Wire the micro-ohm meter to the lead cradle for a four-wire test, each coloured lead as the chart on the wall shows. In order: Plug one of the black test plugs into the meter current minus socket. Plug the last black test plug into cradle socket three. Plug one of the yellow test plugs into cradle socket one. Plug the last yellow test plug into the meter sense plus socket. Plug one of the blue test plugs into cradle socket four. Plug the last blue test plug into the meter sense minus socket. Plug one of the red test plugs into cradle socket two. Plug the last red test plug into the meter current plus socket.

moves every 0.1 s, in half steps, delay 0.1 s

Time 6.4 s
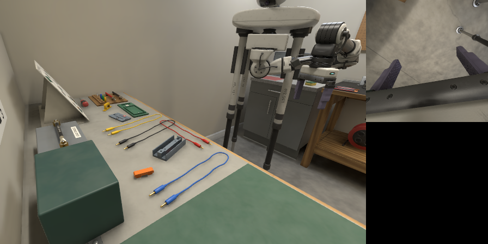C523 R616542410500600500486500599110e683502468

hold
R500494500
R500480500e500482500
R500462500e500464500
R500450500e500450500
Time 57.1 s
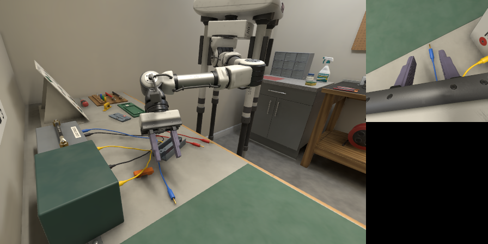C523 R491565347529569434409500460046e559518416

hold
R500500500
R501520493500500500481
R502552478500498500500
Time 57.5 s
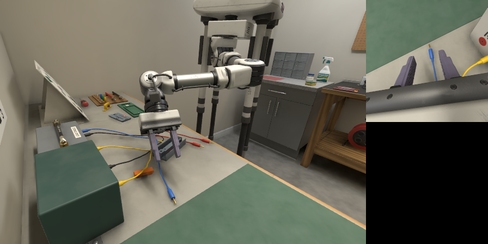C523 R491565347529569434409500459046e559518416

R505580468
R508590463500498500500
R512578469
R511560476
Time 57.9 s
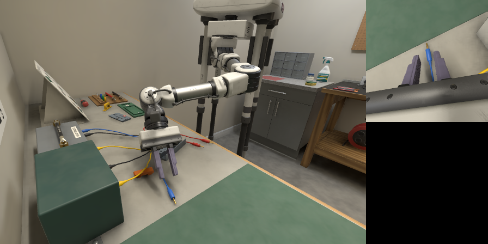C523 R492579341530569435409500458027e556524416

R507536485
R502516494500500500500
hold
hold
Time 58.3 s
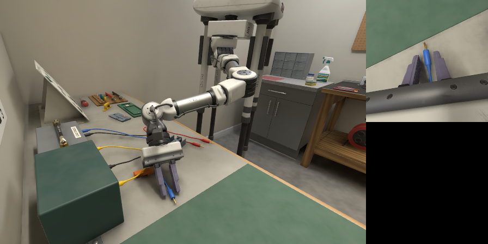C523 R494587338530569434409500458027e554528417

R500504500500500500492
R500502500500500500473
hold
hold
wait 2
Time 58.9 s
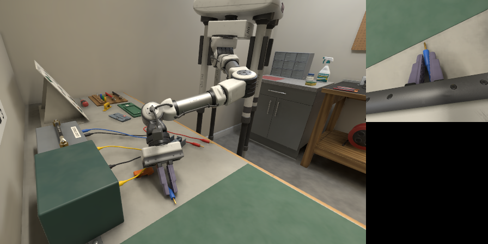C523 R494586338530569434409500458011e554528417

hold
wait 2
R494464501502508501500
R488428503502520501500
R475406506500540500500
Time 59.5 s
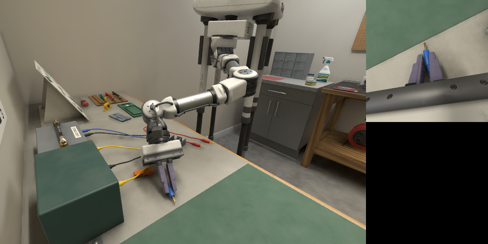C523 R493583338528570434408500461011e555527417

R466420511500558500500
R452438516500568500500
R444456520500568500500
R436476523500568500500
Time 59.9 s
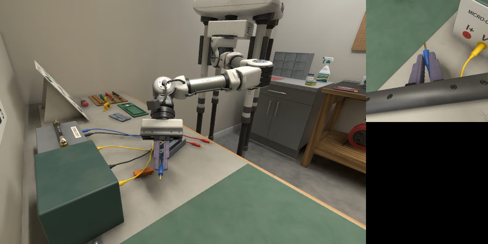C523 R485568340500570428400500500011e566518417

R433488526500568500500e531488506
R432498528499570502500e528492507
R432506531499570502500e519496505
R437524535502568501500e510504503
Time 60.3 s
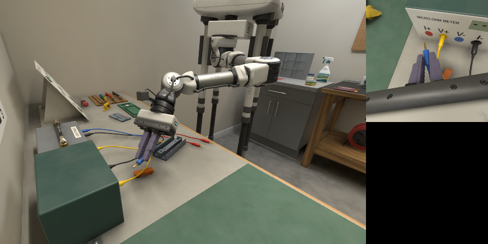C523 R472565345468569435411500545011e573515418

R442542535502564501500e502508501
R454558523500548500500
R467564507500530500500
R480544497
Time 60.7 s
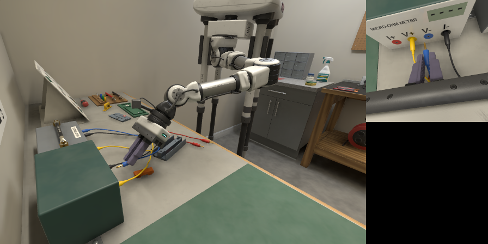C523 R461574351446569453434500576011e573517418

R491518495500504500500
hold
R500500500
hold
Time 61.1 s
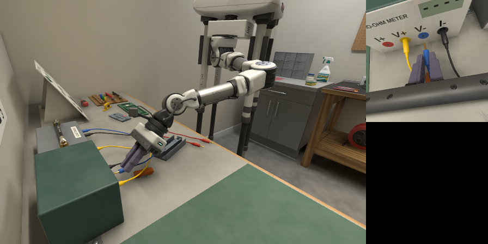C523 R459578350444569455437500578011e571520418

hold
R492504494
R484508488500498500500
R481508485
R484504488
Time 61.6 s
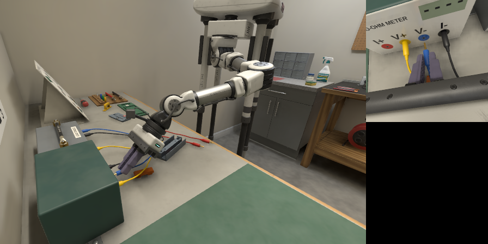C523 R457579349444569454437500577011e568520417

R486500489
R487498490
hold
R497500498
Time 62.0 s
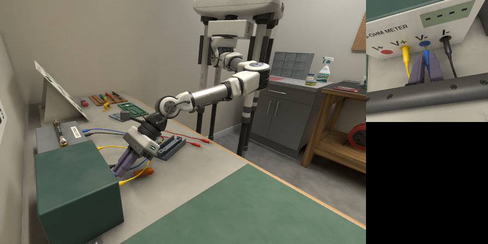C523 R455579347444569454437500577011e565521417

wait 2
R489500491
R481500485
R476500481498500503500
R478502483496500505500
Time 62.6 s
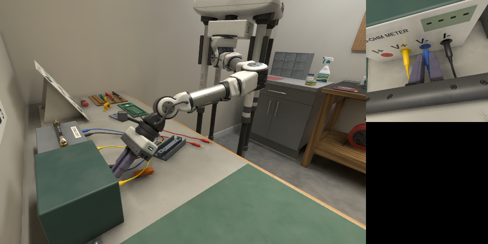C523 R453579345444570454437500577011e562521416

R481502485
hold
hold
R495500496499500502500
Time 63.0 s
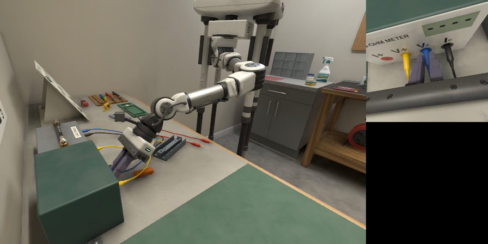C523 R452579344444569454437500577011e560521416

R503500502
R505500504500500500500
hold
hold
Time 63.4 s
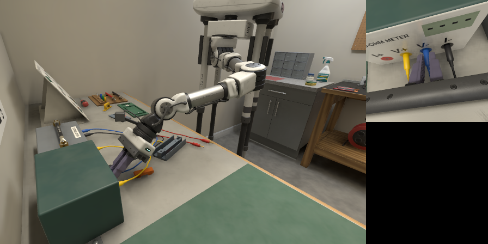C523 R452579344444569454437500577011e561521416

R500500503500500500510
R500500500500500500514
R498500499
hold
hold
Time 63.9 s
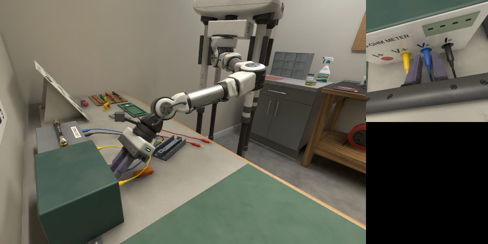C523 R452579344444569454437500577025e561521416

hold
hold
R516460515500492500500
R534422532501482498521
R551396548501464498500
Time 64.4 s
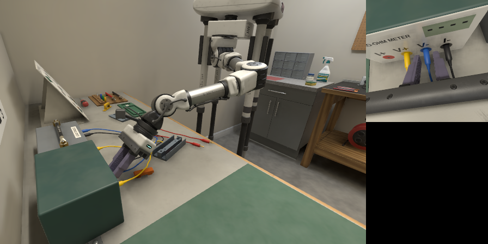C523 R454575346446569452434500575025e562520416

R558402559502450497500
R570418570504436498500e535444507
R578436579504430498500e521448506
R583458586504428498500e512460504
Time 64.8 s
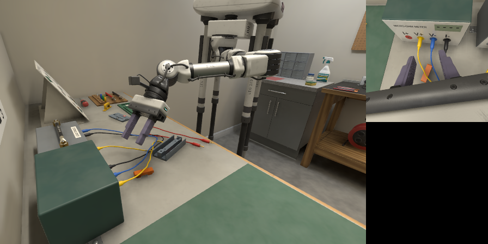C523 R466557358466571438412499547046e572509417

R584474587504426498500e494472501
R584486587504426498500
R584496587504426498500
R586502588506426499500e480484497
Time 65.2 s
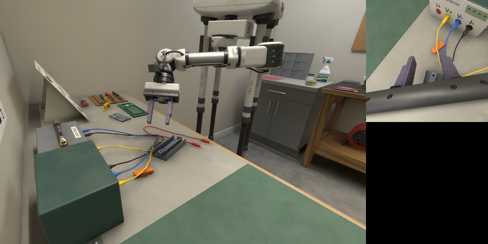C523 R483552376499572431400499500046e573503418

R586510591506424499500e476458499
R587518594506424499500e475434503
R587526596506426499500e477430507
R590538596504430501500e483430512
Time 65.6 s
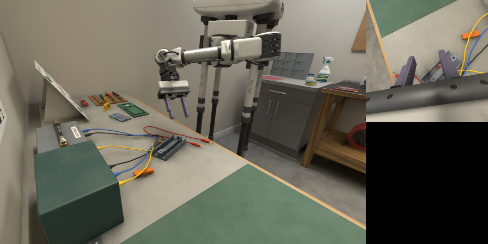C523 R499554394532575441413499451046e569496418

R585548592504434501500e489442511
R572550580504446501500e494464508
R554544560504460501500e500492503
R531528535503478500500e504508498
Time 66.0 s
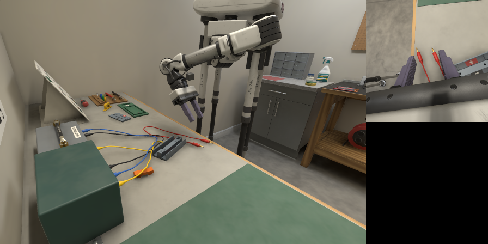C523 R515563410551576460439499421046e567485420

Re501506498
hold
hold
hold
